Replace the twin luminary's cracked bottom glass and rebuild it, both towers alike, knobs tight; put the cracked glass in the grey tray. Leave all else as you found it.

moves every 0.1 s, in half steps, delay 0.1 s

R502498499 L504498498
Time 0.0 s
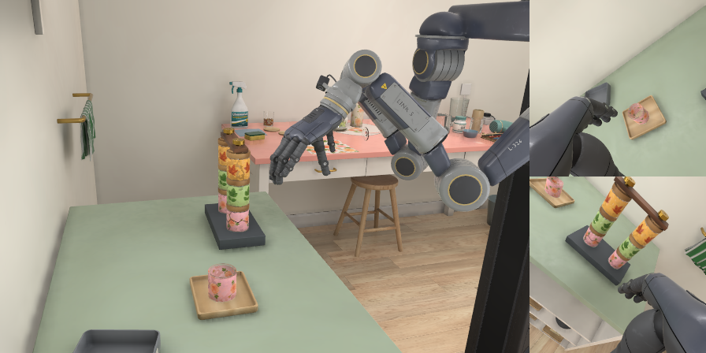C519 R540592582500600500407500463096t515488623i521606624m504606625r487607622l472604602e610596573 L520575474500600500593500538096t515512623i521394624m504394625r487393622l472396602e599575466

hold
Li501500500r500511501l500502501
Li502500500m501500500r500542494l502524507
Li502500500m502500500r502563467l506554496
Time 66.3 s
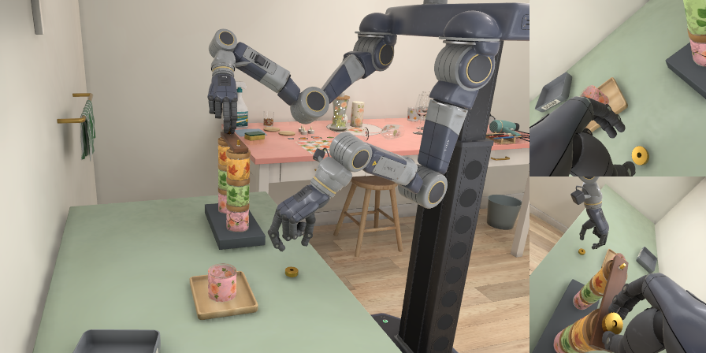C519 R477570555499600500516500401023t516527625i524565625m506565625r490541557l478541552e535559585 L518617481501600504597498526040t515481624i524426626m506426625r490459566l479461559e602597522

R502500504499480498500t500499500i500501500m500501500r500499501l500499501e473494539
R501498502501528497500t500498500i500502500m500502500r500499501
R501496502502578499500t500497500i500502500m500503500
R503496503500604500500t500496500i500503500m500504500
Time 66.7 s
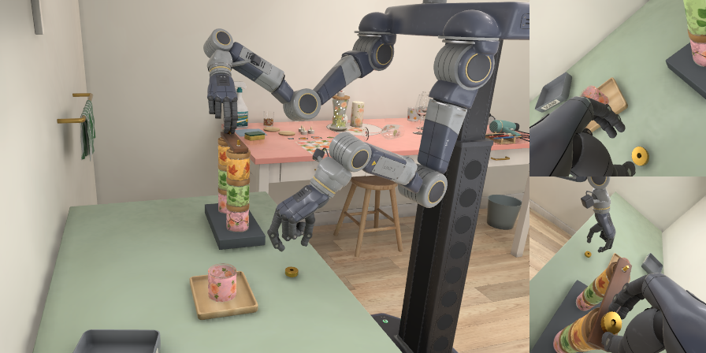C519 R477570556500600500511500401026t516526625i524567625m506566625r490540558l478540552e530560593 L518617481501600504597498526040t515481624i524426626m506426625r490459566l479461559e602596523

R505494502500610500500t500496500i500503500m500504500
R504494500500610500500t500498500r500500502l501500502
R503498501500608500500i500502500r500500504l501499504
R500500500500608500500m500501500r500499504
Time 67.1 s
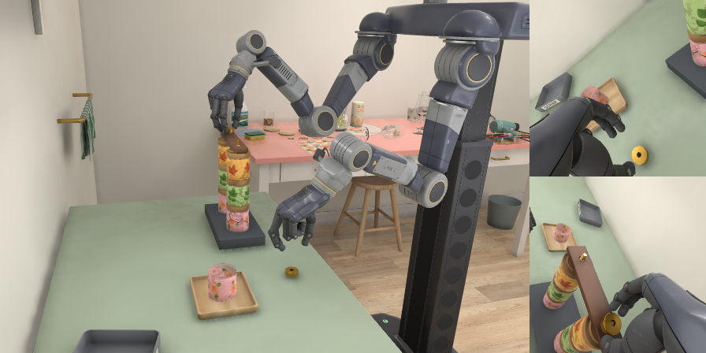C519 R477569556500600500434500425034t516522625i524570625m506571625r490540559l479540554e542572590 L518617481501600504597498526040t515481624i524426626m506426625r490459566l479461559e602596523

R500498500500610500500t499500500r500500502l500500504
R503498501500610500500r500500502e528492462
R503498501502610499500r500500502l500500502
R502500499502610499500r500500502
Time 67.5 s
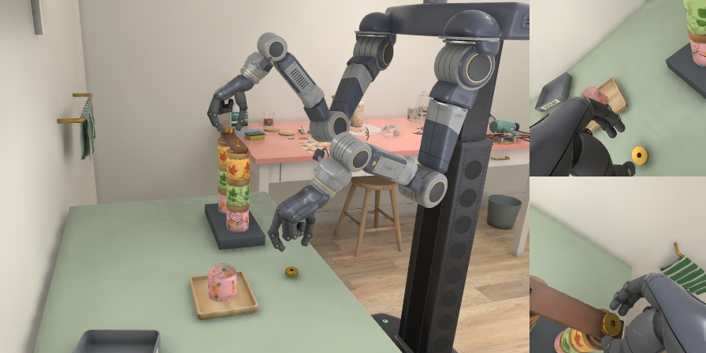C519 R477569556500600499400500498035t515522625i524571625m506571625r490540563l478539558e550574584 L518617481501600504597498526040t515481624i524426626m506426625r490459566l479461559e602596523

R502502499502610499500t500503500i500498500m500498500r500500503l500500501
R501504502502610499500t500506500i500495500m500495500e493436447
R500502504502608499500e500414433
R503500501503572501500t500501500i500495500m500495500
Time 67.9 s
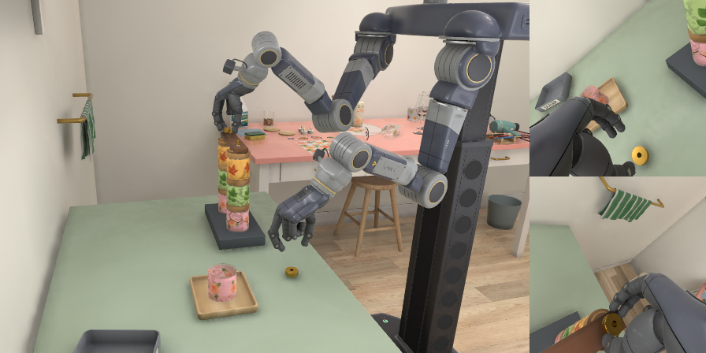C519 R477570556500600500431501573029t514524625i524568625m506568625r490540566l478539559e551564574 L518617481501600504597498526040t515481624i524426626m506426625r490459566l479461559e602596523

R504498500501528502500i500495500m500495500e501470482
Rt501503500i500499500m500499500
Rt501508498i499499499m500498499r500501499l501500499
Rt501513497i499497499m499496498r500500497l501500497
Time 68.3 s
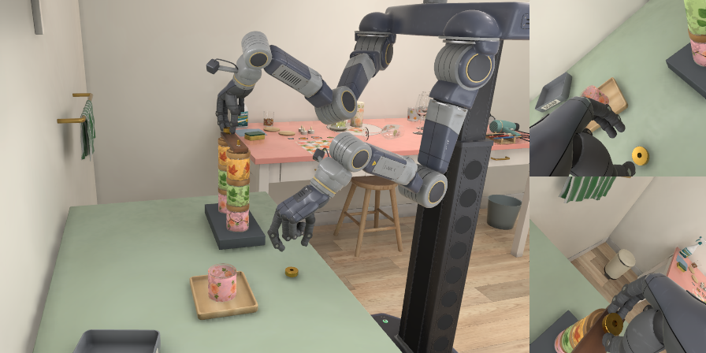C519 R477570556500600500450500586025t515526625i524565625m507566626r490540566l478539559e551555568 L518617481501600504597498526040t515481624i524426626m506426625r490459566l479461559e602596523

Rt501513496i499495498m499494497
R501498502500482500500t500513497i499493499m500493498r500500497l501500497e510508498
R502498504500440500500i499493498r500500497e533536501
R502498504500406500500t500512497r500500497l500500498
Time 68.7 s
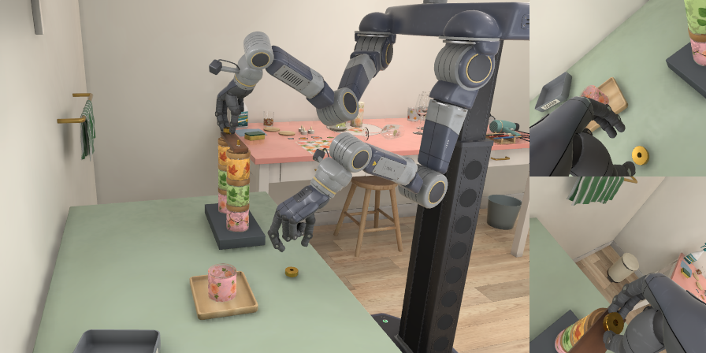C519 R477570555500600500440500580022t515528624i524564625m506566625r490540563l479539556e552556568 L518617481501600504597498526040t515481624i524426626m506426625r490459566l479461559e602596523

R502500504500394500500r500500497l500500498
R502500504500392500500
R502500504500392500500i499495499r500501497l500501498
R502500504501392502500
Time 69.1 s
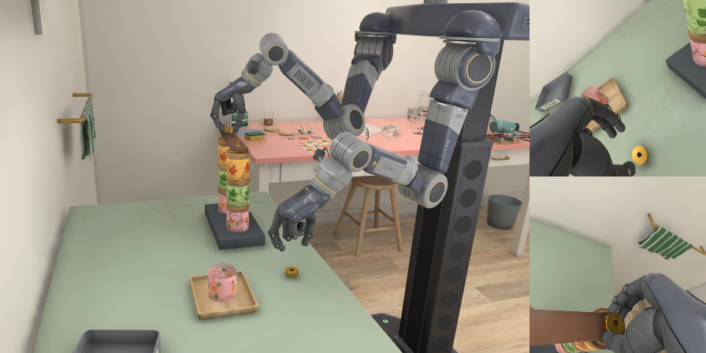C519 R477570555501600500401501512022t515528624i524564625m507565625r491540559l479540554e559568573 L518617481501600504597498526040t515481624i524426626m506426625r490459566l479461559e602596523

R502500504500392500500
R500500504500392500500r499501499l500501499e459490517
R499500503500392500500
R501500502499392498500
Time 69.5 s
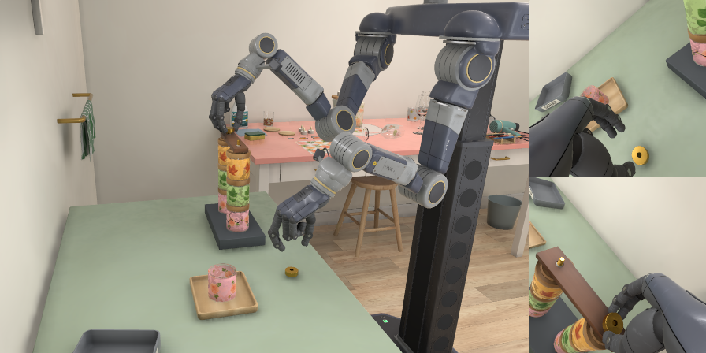C519 R478570556500600500417500444022t516528624i524564625m507565625r490541557l479541552e553570578 L518617481501600504597498526040t515481624i524426626m506426625r490459566l479461559e602596522

R501500502499392498500t498513497r500501499l500501499
R499500503499402498500
R501500502499424498500
R501500502499444498500
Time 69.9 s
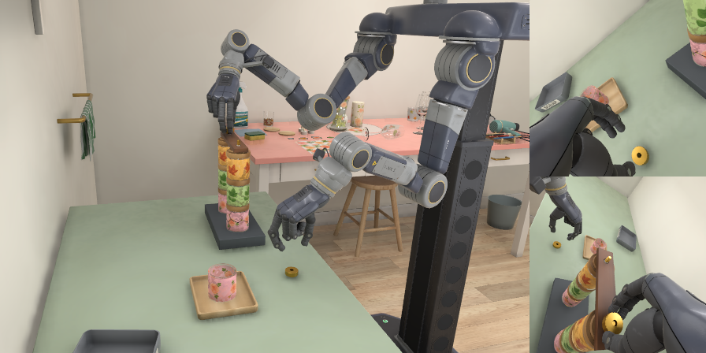C519 R477570556500600500488500401022t516528625i524564625m507565625r490542556l478542551e540563583 L518617481501600504597498526040t515481624i524426626m506426625r490459566l479461559e602596522

R501500502500452500500
R500498500500454500500m499495498r500501499e459482541
R501498502502464499500t499506498i500498499m500498499r500501500e458490555
R499500503501478497500t500501500i500501500m500501500r500499500e471492540
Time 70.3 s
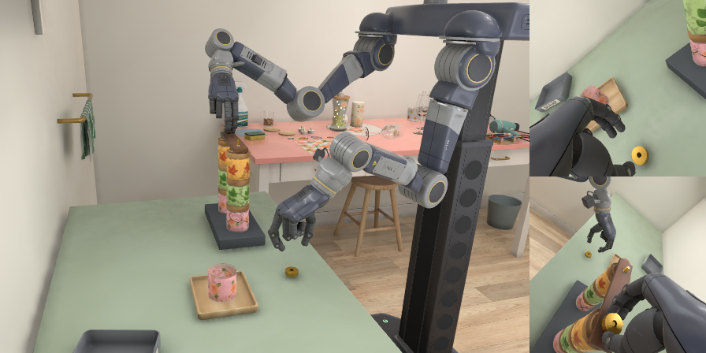C519 R477570556499600500523500403022t516527625i524564625m506565625r490543556l478542551e532559589 L518617481501600504597498526040t515481624i524426626m506426625r490459566l479461559e602596523

R501498502499516498500t500498500i500501500m500501500r500499500
R503496501499568498500t499497500i500502500m500503500
R503496501501602497500t499496500i500503500m500504500
R503496503502610499500t499496500i499505500m500505500r500499502l500499502
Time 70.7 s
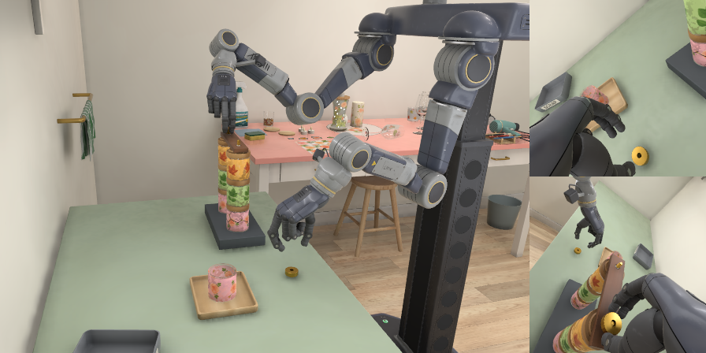C519 R477570555500600500496500400028t516525625i524567625m506567625r490542556l478542551e532563593 L518617481501600504597498526040t515481624i524426626m506426625r490459566l479461559e602597522

R503496503500610500500i500504500r500499506l500499503
R503496501500610500500t499499500r500499505l501498506
R503498501500610500500l500499504
R503498501502610499500r500500502l500500503
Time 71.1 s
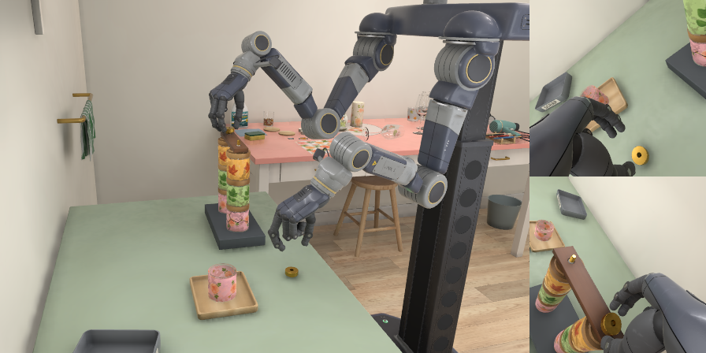C519 R477569556500600500423500437035t515522625i524571625m506571625r490540561l478540555e544573589 L518617481501600504597498526040t515481624i524426626m506426625r490459566l479461559e602597522

R503498501502610499500r500500502l500500502
R502498499503608501500t500503500i500499500m500499500r500500504l501499503
R500500500503608501500t500507500i500495500m500495500
R500502500502610499500
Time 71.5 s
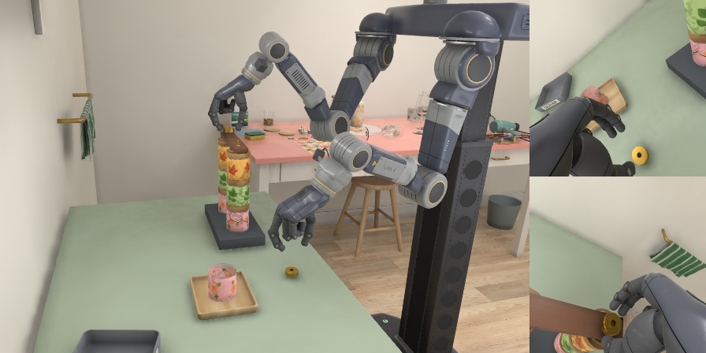C519 R477569556500600500401500514033t515523625i524571625m506571625r490540565l479539559e550573583 L518617481501600504597498526040t515481624i524426626m506426625r490459566l479461559e602597522

R501502502500612500500t500506500i500495500m500494500e497436445
R500502504500612500500t501501499i500495500m500494500e504416431
R502502499502552499500t501505498i499499499m500499499e529442440
R504502498502462499500t502512497i499498499m500499498r500500498l500500498e549504473
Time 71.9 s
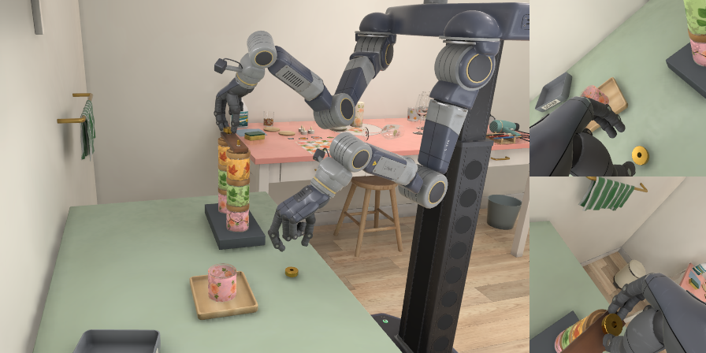C519 R477570556500600500440500580025t514525625i524564626m506565626r490540566l479539560e551560571 L518617481501600504597498526040t515481624i524426626m506426625r490459566l479461559e602596523

R503500503500408500500t502515496i499496498m500496497r500500497
R502498504500392500500t502513497i499494499m500494498l501500497
R502500504500390500500t501512497r500500497
R501500502500392500500t500512497i499493498r500500497l501501497
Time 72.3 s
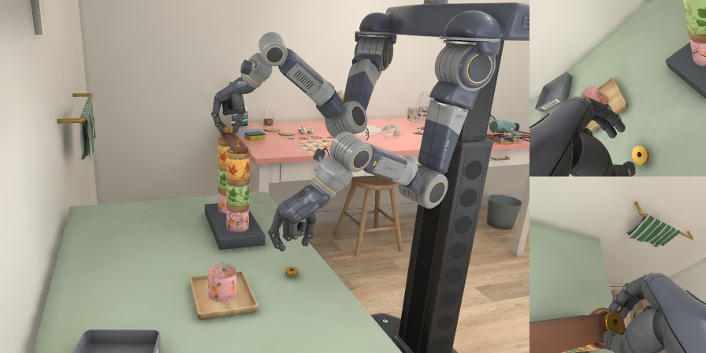C519 R478570556501600500404501527023t515528624i524566625m506566625r490540563l479539557e559566570 L518617481501600504597498526040t515481624i524426626m506426625r490459566l479461559e602597522

R501498502501392502500
R501500502500392500500r500500497l500500498
R501500502500392500500i499494499l500500498e455488517
R501500502498392501500t499513497r499501497l500500498
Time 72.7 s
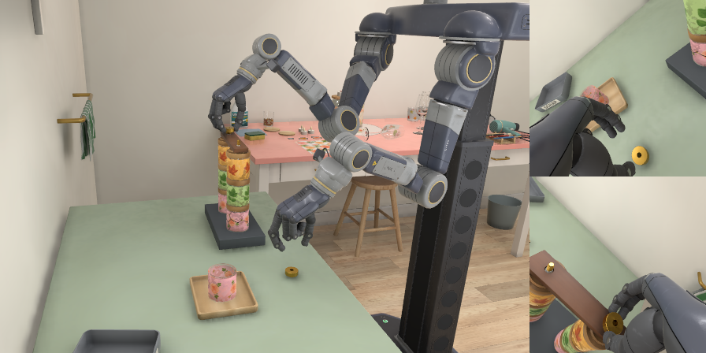C519 R477570556500600501414501448022t515528624i524565625m506565625r491540559l479540554e556570576 L518617481501600504597498526040t515481624i524426626m506426625r490459566l479461559e602597522

R501498502498390501500
R501500502499390498500m500496499l500501498
R501500502499406498500
R501500502500428500500r500501499l500501499
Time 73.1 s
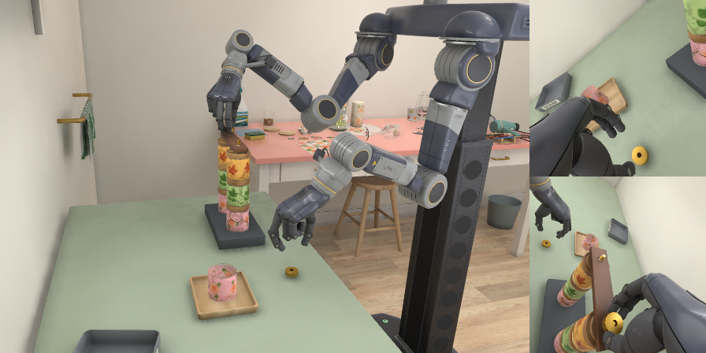C519 R477570556500600500479500402022t515528624i524565625m506565625r490541557l479541552e542564581 L518617481501600504597498526040t515481624i524426626m506426625r490459566l479461559e602597522

R501498502500440500500
R500498500500444500500t498511497i499495498e449480554
R500500500500456500500t499505499i500497499m500498499e452492566
R502502504501476497500t500501500i500501500m500501500e471494545
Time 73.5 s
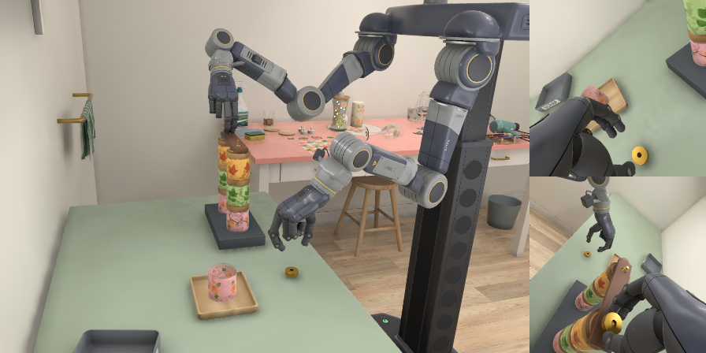C519 R477570556499600500523500403023t516528625i524566625m506564625r490542556l478541551e532558588 L518617481501600504597498526040t515481624i524426626m506426625r490459566l479461559e602596522

R501498502501522497500t500498500i500502500m500502500
R503498501502574499500t500497500i500503500m500503500
R505496502500602500500t500496500i500503500m500504500
R505494502500610500500t500496500i500504500m500504500r500499502l500499501
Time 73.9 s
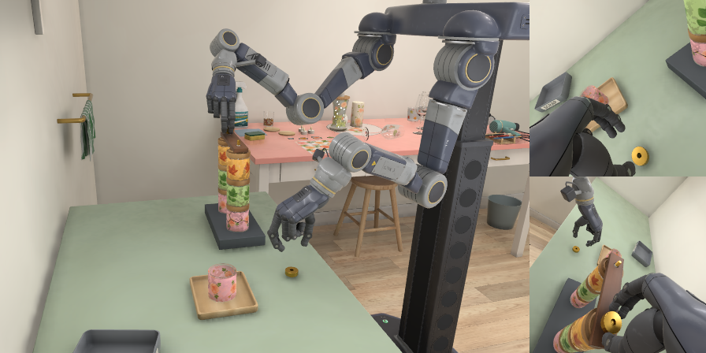C519 R477570556500600500493500400028t515525625i524569625m506567625r490542556l478541551e533563593 L518617481501600504597498526040t515481624i524426626m506426625r490459566l479461559e602596523

R503494501500610500500i500502500m500503500r500499506l500499503
R503498501500610500500r500499506l500499503
R502500499500610500500l501499506
R502498499500608500500r500500502
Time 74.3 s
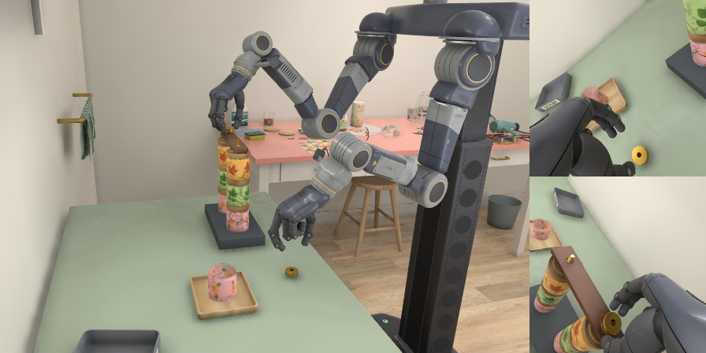C519 R477569556500600500421500438034t515522625i524571625m506571625r490540562l478540554e545573589 L518617481501600504597498526040t515481624i524426626m506426625r490459566l479461559e602596523

R503498501502608499500r500500502l501499504
R503500501502610499500r500500502l500500502
R502500499502610499500r500500502l500500501
R500500500502610499500t500503500i500498500m500499500r500500502
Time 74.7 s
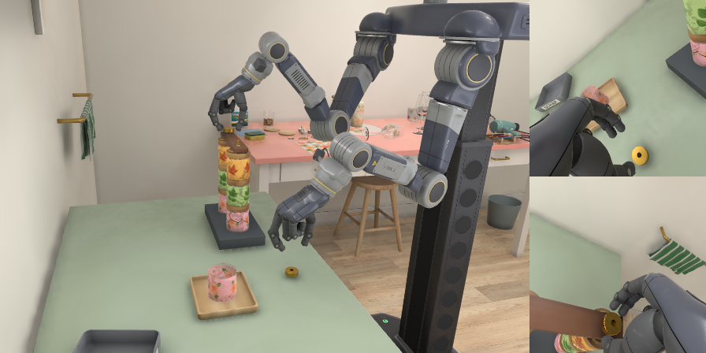C519 R477569556500600499401501517035t515522625i524571625m506571625r490540565l479539559e550573583 L518617481501600504597498526040t515481624i524426626m506426625r490459566l479461559e602596523

R501502502503612501500t500506500i500495500m500495500e498436442
R502502504501610502500i500495500e505416429
R504500500501576502500t500501500i500495500m500495500e504430448
R503500501502530499500i500495500m500495500
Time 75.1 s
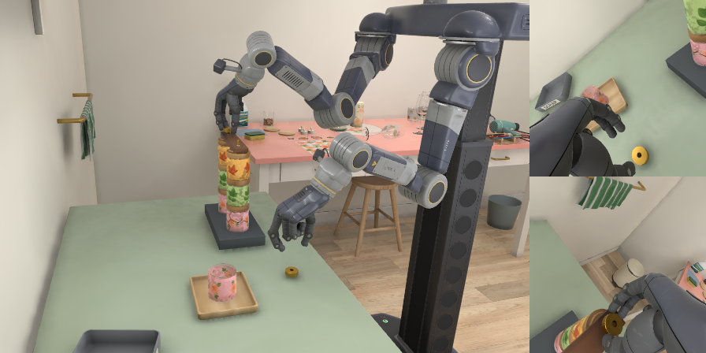C519 R477570556500600500444500583027t515525625i524566625m506567625r490540566l479539559e551560571 L518617481501600504597498526040t515481624i524426626m506426625r490459566l479461559e602597523

R502500504500506500500t500503499i500499500m500499500
Rt500508498i499498499m500498499r500500499l500500499
R503500501500498500500t501513497i499497498m500497498r500500497l500500497
R503500501500466500500t501514497i499495499m500495498l501500497e524518494
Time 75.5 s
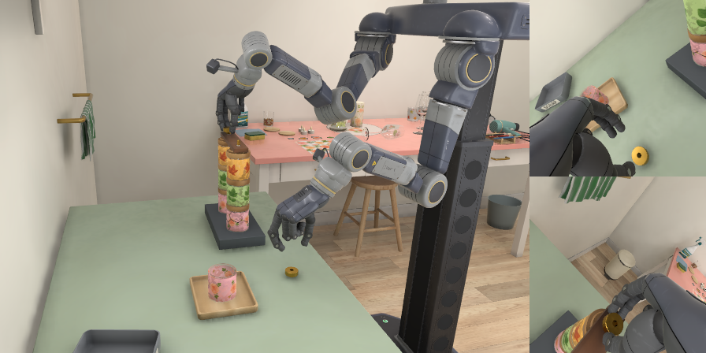C519 R477570556500600500449500586023t515527624i524564625m506566625r490540566l478539559e551556568 L518617481501600504597498526040t515481624i524426626m506426625r490459566l479461559e602596523

R502500504499422498500t501512497i499494499m500494498r500500497
R502500504500400500500r500500497l501501498
R502500504500394500500t500511497i499494498l501501498
R502500504500392500500r500500497l500500498e513542527
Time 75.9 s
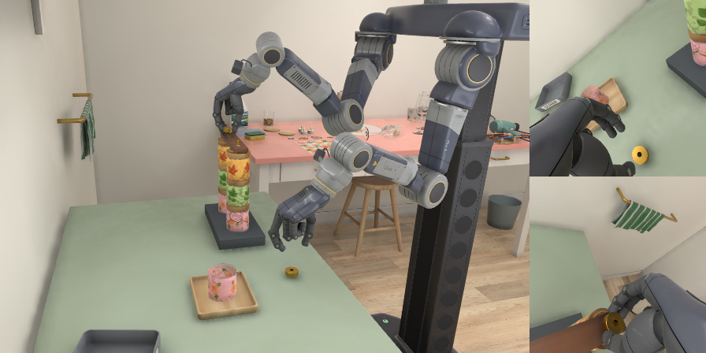C519 R477570555500600500410500544022t516528624i524564625m506565625r490540562l479540555e557564570 L518617481501600504597498526040t515481624i524426626m506426625r490459566l479461559e602597522

R502500504500392500500l500500498
R502500504500392500500t499512497r500501497l500500498
R502500504500392500500
R500500504498392501500r500501498l500501498
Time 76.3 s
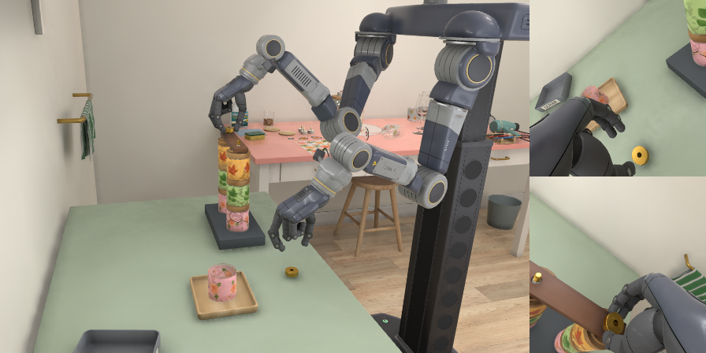C519 R478570555500600501406500465022t516528624i524564625m506565625r490541558l479540553e557571576 L518617481501600504597498526040t515481624i524426626m506426625r490459566l479461559e602597522

R499500503497390499500
R499500503500390500500r499501498
R499500503500392500500
R499500503499410498500
